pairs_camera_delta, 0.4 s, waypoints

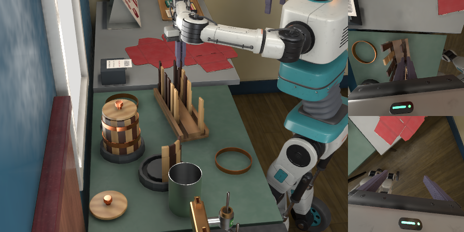R 460 -498 2122, 0 82 57, 62 -45 64, 128. L 27 -222 1968, -1 81 58, 95 -17 25, 7. Base. Camera 1130, 0 -82 -57

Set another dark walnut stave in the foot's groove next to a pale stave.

R: position x=+0 y=+0 z=+0 | L: position x=+21 y=-15 z=-18 rotation rx=-0.4 ry=-5.8 rz=-4.0 grip=-7 | base forward=+0 left=+0 turn_left=+0.0
